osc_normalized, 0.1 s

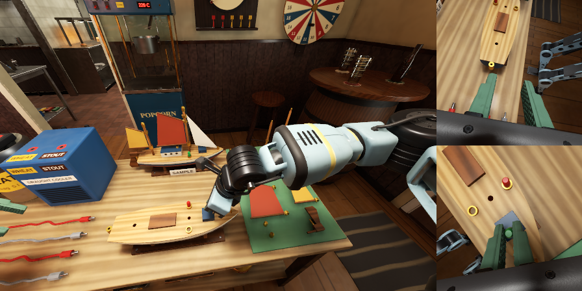R 434 -19 158, 18 37 -91, 91 -41 1, 11. L 394 389 269, 0 -71 -71, -100 0 0, 34. Base. Head -8 39. Camera 189 -12 584, 77 -10 -63, -13 -99 0

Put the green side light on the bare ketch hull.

[-0.059, 0.105, -0.038, 0.002, -0.001, 0.168, 0.85, 0.000, 0.000, 0.000, 0.000, 0.000, 0.000, 0.38, 0.000, 0.000, 0.000, 0.000, 0.000]
